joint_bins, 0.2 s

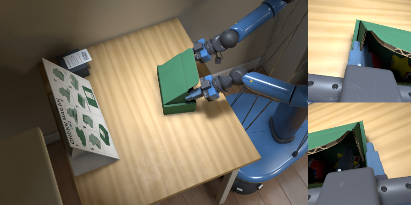R joints -31 -21 104 -47 -37 59, 455 -103 110, 86 1 -50, 0 -100 -3, 26. L joints -36 -19 102 -52 -42 66, 456 88 108, 86 2 -50, 4 -100 3, 2. Torso joints 766. Base. Camera 646 900 1468, -3 -51 -86, -99 10 -3

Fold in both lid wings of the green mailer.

119 119 140 124 119 134 70 128 128 128 128 128 128 0 128 128 128 128
